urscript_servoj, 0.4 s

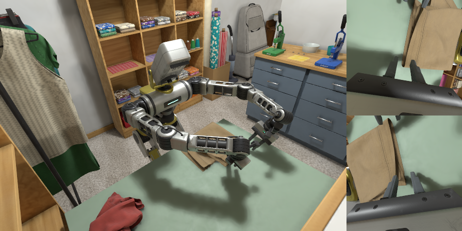R joints 92 0 -89 39 -61 95 -46, 513 34 820, -34 33 -88, 94 1 -35, 34. L joints 91 32 -88 57 -62 104 -56, 506 187 821, -37 -35 -86, -92 -1 40, 33. Torso joints 224. Base. Camera 869 -518 1523, -68 46 -57, 60 80 -7
servoj([1.6124, -0.0045, -1.5492, 0.6740, -1.0665, 1.6638, -0.8070]) # right
rq_move(177) # right
servoj([1.5965, 0.5547, -1.5322, 0.9912, -1.0771, 1.8078, -0.9763]) # left
rq_move(179) # left
set_torso([0.224])
set_base([0.000, 0.000, 0.0000])

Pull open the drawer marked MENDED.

servoj([1.6652, 0.1118, -1.5484, 0.9088, -1.1179, 1.5492, -0.7361]) # right
rq_move(168) # right
servoj([1.6389, 0.6356, -1.5106, 1.1320, -1.1243, 1.7279, -0.9523]) # left
rq_move(173) # left
